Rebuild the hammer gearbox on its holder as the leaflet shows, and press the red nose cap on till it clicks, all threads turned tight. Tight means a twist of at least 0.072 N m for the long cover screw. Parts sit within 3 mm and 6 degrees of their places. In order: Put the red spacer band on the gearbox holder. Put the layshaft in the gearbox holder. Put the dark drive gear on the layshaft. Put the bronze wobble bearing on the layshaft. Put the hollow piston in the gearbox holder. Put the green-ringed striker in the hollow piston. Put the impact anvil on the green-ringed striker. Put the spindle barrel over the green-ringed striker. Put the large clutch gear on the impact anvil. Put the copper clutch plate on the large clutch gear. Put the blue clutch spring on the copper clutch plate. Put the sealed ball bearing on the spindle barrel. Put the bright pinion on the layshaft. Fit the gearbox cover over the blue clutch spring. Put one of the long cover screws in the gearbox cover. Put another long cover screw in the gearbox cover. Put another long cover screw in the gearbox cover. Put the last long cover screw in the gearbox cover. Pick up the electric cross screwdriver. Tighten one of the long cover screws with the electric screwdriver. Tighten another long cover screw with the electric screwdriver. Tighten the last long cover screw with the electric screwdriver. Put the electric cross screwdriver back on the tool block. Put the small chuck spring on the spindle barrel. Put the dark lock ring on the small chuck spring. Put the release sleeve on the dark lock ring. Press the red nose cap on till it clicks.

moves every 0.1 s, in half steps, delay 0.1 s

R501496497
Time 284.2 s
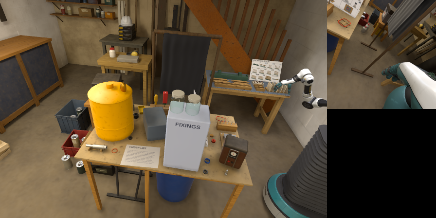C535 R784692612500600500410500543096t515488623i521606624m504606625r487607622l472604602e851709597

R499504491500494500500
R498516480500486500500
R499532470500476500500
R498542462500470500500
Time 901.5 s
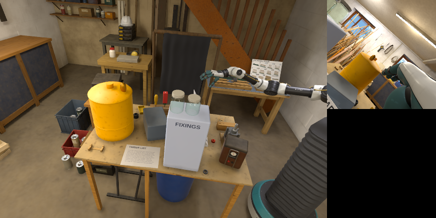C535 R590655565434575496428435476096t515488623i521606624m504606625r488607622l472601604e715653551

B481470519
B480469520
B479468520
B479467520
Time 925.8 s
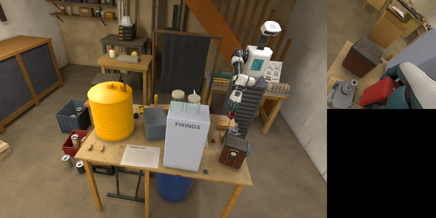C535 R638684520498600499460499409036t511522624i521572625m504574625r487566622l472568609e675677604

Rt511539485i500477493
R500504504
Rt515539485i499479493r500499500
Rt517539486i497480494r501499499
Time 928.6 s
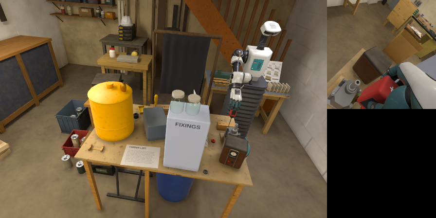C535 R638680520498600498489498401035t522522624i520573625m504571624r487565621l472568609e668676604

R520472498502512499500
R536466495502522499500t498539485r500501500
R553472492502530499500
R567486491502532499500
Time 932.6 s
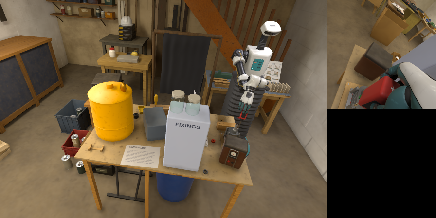C535 R657683515501600501454501411035t517522624i522572625m505572625r487564621l472568609e688674602

hold
hold
Rt504539485r500499500
hold
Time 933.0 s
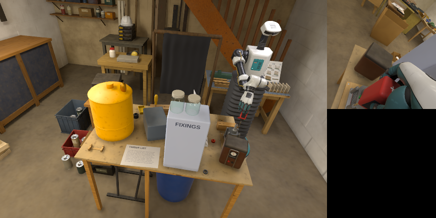C535 R657683515501600501454501411035t517522624i522572625m505572625r487565621l472568609e688674602

hold
R505510504i498476492r500501500
hold
hold
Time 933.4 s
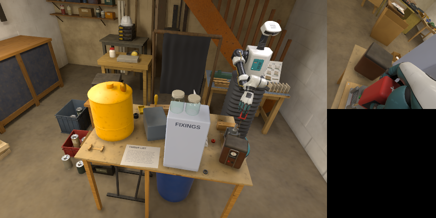C535 R657683515501600501454501411035t517522624i522572625m505572625r487564621l472568609e688675602

R504510502r500499500
hold
hold
Rm500486495r500501500
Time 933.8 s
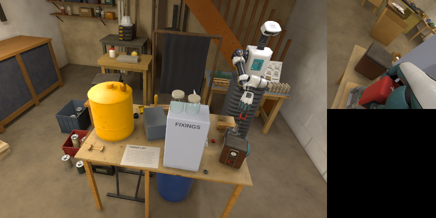C535 R657683515501600501454501411035t517522624i522572625m505572625r487564621l472568609e688675602

hold
hold
hold
Rt503539485r500499500
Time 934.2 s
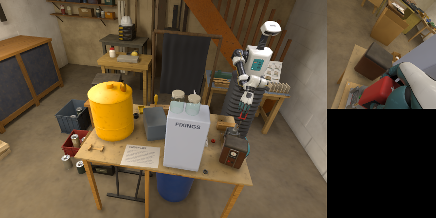C535 R657683515501600501454501411035t517522624i521572625m505572625r487564621l472568609e688675602

hold
R502508503
hold
Rr500501500
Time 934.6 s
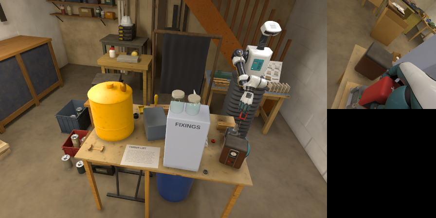C535 R657684515501600501454502411035t515522624i522572625m505573625r487564621l472568609e688675602

hold
hold
Rt508539485m500484495r501497499
hold
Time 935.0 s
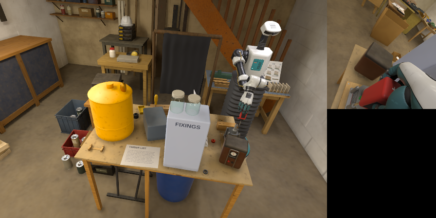C535 R657684516501600501454502411036t512522624i522572625m505574625r487565621l472568609e688675602

Rt510539485
R504506502
hold
hold
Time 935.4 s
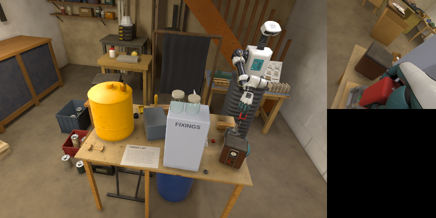C535 R657684516501600501455502411036t513522624i522572625m505573625r488564621l472568609e688675602

Rt510539485r500499500
hold
hold
Rr500501500
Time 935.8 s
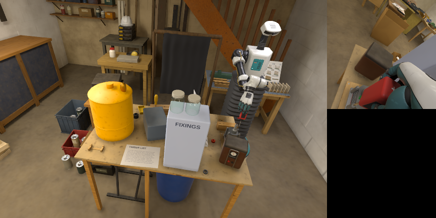C535 R657684516501600501455502411036t514522624i522572625m505573625r488564621l472568609e688675602

hold
Rt512539485
Rt517539484r500497499
Rt522540484i497479493r500496499
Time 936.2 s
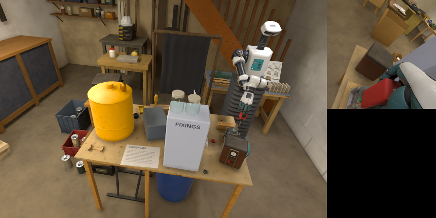C535 R658684515501600501456502410035t505522623i523569625m506575625r488565621l472568609e688675602

Rt524540484
Rt525540483m498481494r500499500
hold
hold
R500500504503504501500t524541483r500501500
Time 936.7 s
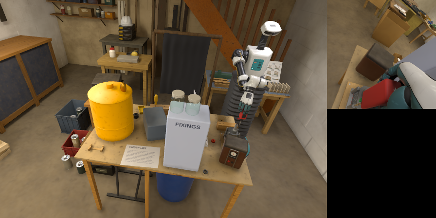C535 R658684515501600501457501410035t505522623i522569625m506575625r487564621l472568609e688675602

R500496504503500501500
R502496503500490500500t524541483r500499500
R503496505500480500500
R503494505500474500500
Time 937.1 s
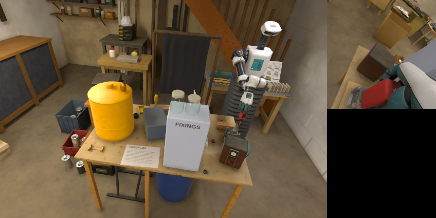C535 R657684515501600502462502408035t507522623i522570625m506575625r487564621l472568609e687675602

R504494502500470500500r500502500
R504494502500468500500
R505494501500468500500t517541483m499484495
R505492501500470500500m499485495r501497499
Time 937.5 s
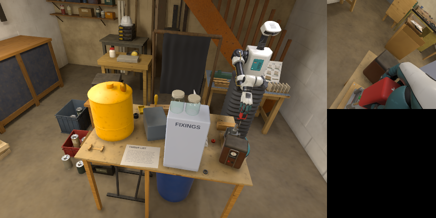C535 R657684516500600502485502401036t516521624i521571625m505573625r487565621l472568609e683676602

R505492501500472500500
R504490502500480500500t509541483i499476493m501488496r500496499
R504486502500488500500t506541483m501489496r500499500
R504476502t504540483r500502501
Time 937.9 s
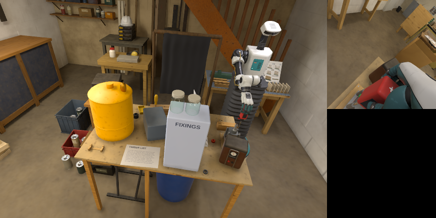C535 R657684516500600502506502400035t524521624i520572625m503570624r488562620l472568609e679675602

R503468501t502539484i501475492r500503501
R503466501
R504468502t497539484i501476493m501490497
Rt493539484r500499500
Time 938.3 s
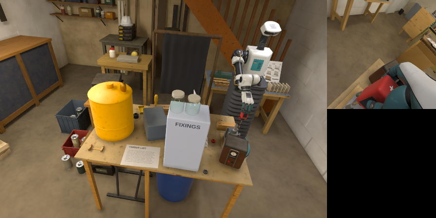C535 R657680515500600502508502400034t526523624i520573626m503570625r488564621l472568609e679673601

hold
Rt498538484i500475492m501488495
hold
hold
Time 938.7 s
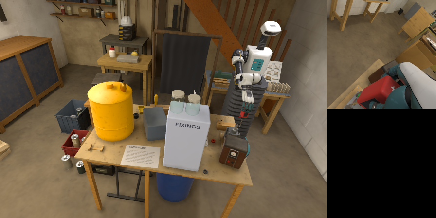C535 R658680516500600502508502400035t520523624i521574626m504573626r487565622l472568609e679672601

R504496502t502538484m500486495r500500499
hold
hold
Rt503538484i499474492r500496499
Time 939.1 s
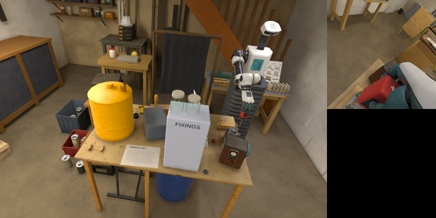C535 R658680516500600502508502400035t520523624i521574626m504573625r487565621l472568609e679673601

hold
R501494502
R501494497498504501500r500502501
R499494487498510501500
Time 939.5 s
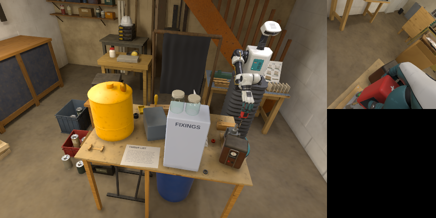C535 R657680516500600502508502400034t523523624i520574626m503572625r487562620l472568609e679673601

R499494475498520501500
R496492465497528502500
R494494459497534502500
R493492457498534504500
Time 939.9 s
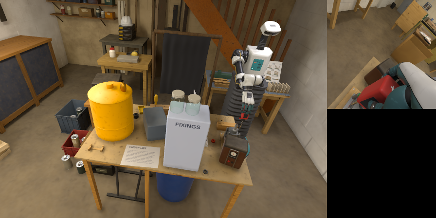C535 R656680511499600501495501400034t523523624i520574626m503572625r487564621l472568609e680670599

R495492464498530504500
R497492472495524503500
R499494482497516502500
R501494495498508501500
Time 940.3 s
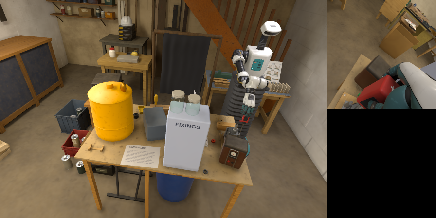C535 R655680502498600500473499404034t523523624i519574626m503572625r487564621l472568609e682663596

R503492501
Rt502538484
hold
hold
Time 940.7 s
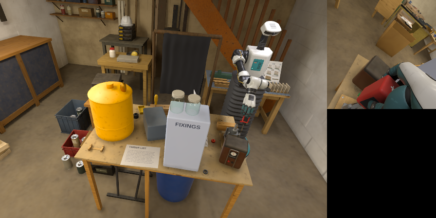C535 R654680501498600499470499405034t523523624i519574626m503571625r487564621l472568609e682662596

hold
hold
hold
Rt498537485r500499500
hold
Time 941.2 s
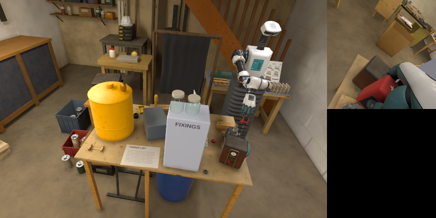C535 R654680501498600499470499405034t525523624i519574626m503571625r487564621l472568609e682662596

hold
R503498505501500502500r500502500
R503504505502500503500
R505508504502500503500
R504508502r501497499
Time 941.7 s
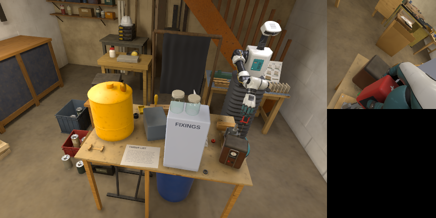C535 R654681502497600500470499405034t525523624i519574626m503571625r487565621l472568609e683662596

R502508503r501495499
R502508503
R502510503r500501500
R504514502r499503501
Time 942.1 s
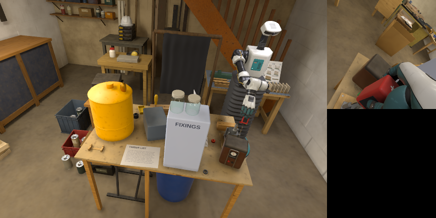C535 R654683502496600500470499405034t525523624i519574626m503571625r488562621l472568609e683663596

hold
Rt497537485r500499500
hold
Rr500499500
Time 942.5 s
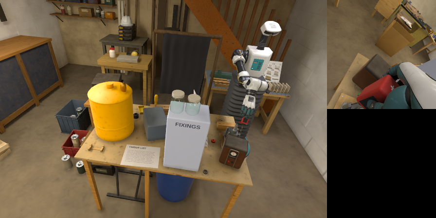C535 R655683502496600499470498405034t525523624i519574626m503571625r487565622l472568609e683663596

hold
R502512503r500502500
hold
R502510503
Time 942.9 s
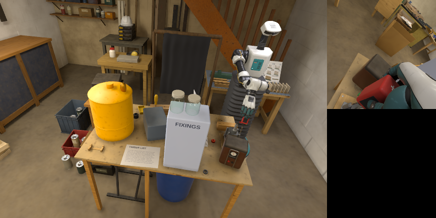C535 R654683502496600500470498405034t524523624i519574626m503571625r487564621l472568609e683663596

Rr500497499
Rr500495499
hold
Rr500501500
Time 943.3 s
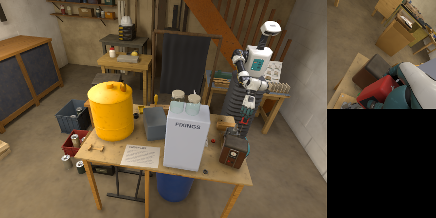C535 R654683502496600500470498405034t524523624i519574626m503571625r487563621l472568609e683663596

Rr500505501
R504508502
Rr500498500
Rr501495499
